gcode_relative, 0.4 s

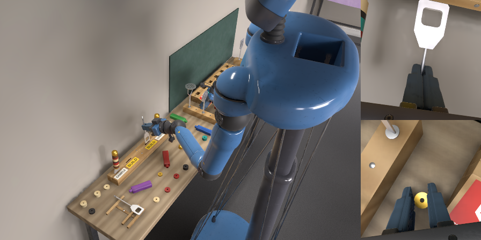R 409 -571 20, 43 24 -87, 49 -87 0, 23. L 574 -101 164, 89 -16 -42, 17 98 0, 5. Base. Camera -54 1046 1296, 27 -72 -64, -93 -38 3

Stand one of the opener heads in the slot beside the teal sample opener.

T1 G91 G1 X0.0 Y0.0 Z0.0 A0.0 B0.0 C0.0 S0.9
T2 G91 G1 X6.9 Y-10.2 Z-12.8 A0.0 B0.3 C-0.8 S0.0
